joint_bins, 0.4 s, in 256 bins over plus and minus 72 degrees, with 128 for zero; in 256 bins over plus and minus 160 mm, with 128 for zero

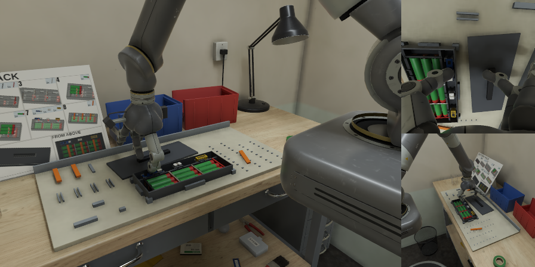R joints -22 40 -3 107 -7 35 17, 570 168 47, 6 -1 -100, 99 -13 6, 59, tips 0 -42 165, 30 124 157, 0 40 169, -30 124 157. Torso joints 835. Base. Camera -79 515 436, 71 -59 -39, -64 -77 1

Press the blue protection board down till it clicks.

128 126 128 129 128 129 128 102 128 127 129 128 128 128 128 128 128 128 128 128 128 128 128 128
